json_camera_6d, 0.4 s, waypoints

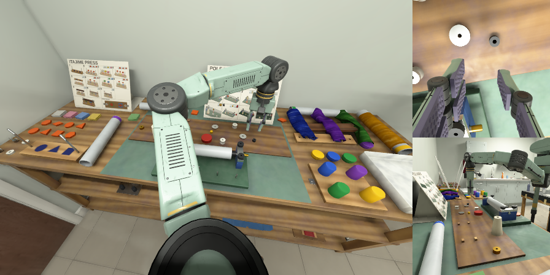R 220 -52 629, 0 71 70, 94 24 -24, 38. Base. Head 2 45. Camera 531, 0 -71 -71
{"arm": {"position": [0.220, -0.052, 0.629], "rotation": [0.343, -0.658, 0.671, 0.939, 0.243, -0.242], "gripper": 0.038}, "base": [0.000, 0.000, 0.000], "head": [0.032, 0.785]}

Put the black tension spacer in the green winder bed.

{"arm": {"position": [0.250, -0.018, 0.685], "rotation": [0.388, -0.653, 0.650, 0.922, 0.271, -0.277], "gripper": 0.038}, "base": [0.000, 0.000, 0.000], "head": [0.031, 0.785]}
